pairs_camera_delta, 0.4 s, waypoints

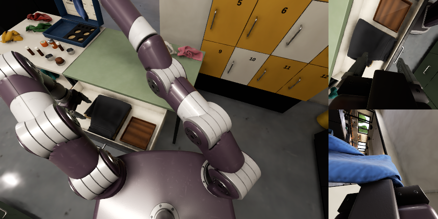R -283 -487 397, -60 -80 6, -11 1 -99, 7. L -419 -1 783, 25 44 86, -8 90 -43, 85. Base. Head 0 60. Camera 973, 0 -50 -87

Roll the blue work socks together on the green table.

R: position x=+1 y=+0 z=+1 rotation rx=-17.6 ry=-23.7 rz=+1.6 grip=+1 | L: position x=+0 y=+0 z=+0 | base forward=+0 left=+0 turn_left=+0.0
